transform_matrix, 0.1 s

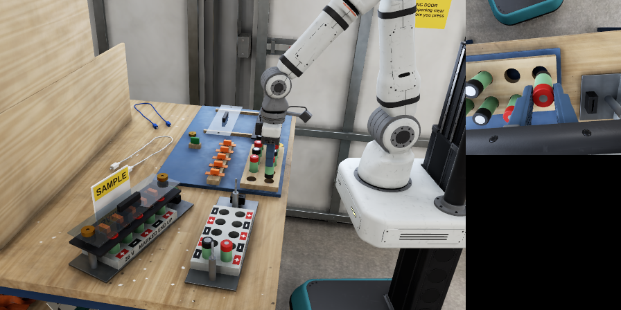R 402 25 103, 0 0 -100, 20 98 0, 25. Camera 550 1066 667, -4 -88 -47, -100 3 2
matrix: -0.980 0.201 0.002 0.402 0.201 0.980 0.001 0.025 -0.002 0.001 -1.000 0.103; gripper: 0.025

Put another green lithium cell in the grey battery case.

matrix: -0.979 0.202 -0.001 0.419 0.202 0.979 0.001 0.053 0.001 0.001 -1.000 0.130; gripper: 0.000
